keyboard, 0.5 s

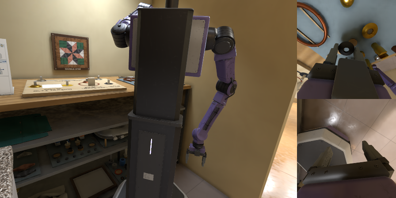R 356 661 884, 0 100 0, 97 0 -23, 94. L -11 158 1339, 0 100 1, 99 0 -14, 51. Base. Camera 1082, 2 27 96, 100 -7 0

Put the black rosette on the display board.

R> w1 L> a2 x10 B 0 0 13.5
